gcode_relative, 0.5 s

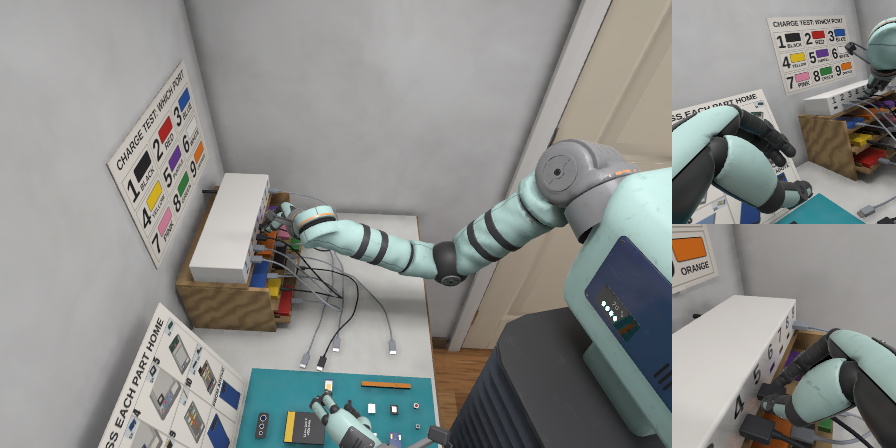R 532 -494 193, 69 -23 -69, -32 -95 0, 2, tips 13 30 104, 13 51 106, 6 37 53. L 452 -65 208, 3 -72 -69, -78 42 -47, 26, tips 13 -20 104, 18 -58 105, 4 -58 105. Base. Camera 509 192 875, -14 -69 -71, -98 19 0

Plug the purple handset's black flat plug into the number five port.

T1 G91 G1 X-5.8 Y1.2 Z-0.2 A0.0 B0.1 C0.6 S0.0
T1 M100 (thumb) -1.5 -8.0 4.3
T1 M100 (index) -1.6 7.3 3.9
T2 G91 G1 X0.3 Y-0.5 Z0.0 A0.0 B0.0 C0.0 S26.1
